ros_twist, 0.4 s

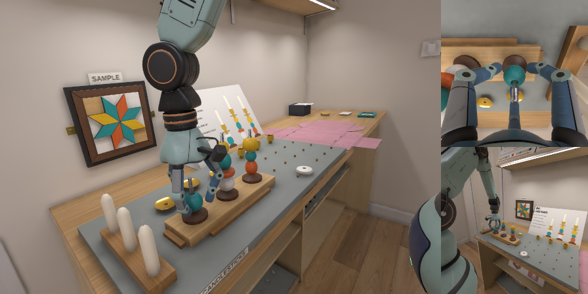R 406 198 879, -1 0 -100, 50 87 0, 48, tips 0 -33 147, 28 16 146, -27 15 147. Base. Camera 87 421 1109, 68 -67 -31, -72 -69 -9

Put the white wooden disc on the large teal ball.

twist: {linear: {x: 0.000, y: -0.002, z: 0.064}, angular: {x: 0.00, y: 0.00, z: 0.00}}
gripper: {position: 0.053}
thumb: {thumb_x: 0.000, thumb_y: -0.003, thumb_z: 0.000}
index: {index_x: 0.003, index_y: 0.002, index_z: 0.000}
middle: {middle_x: -0.002, middle_y: 0.002, middle_z: 0.000}
cmd_vel: {linear: {x: 0.000, y: 0.000}, angular: {z: 0.000}}
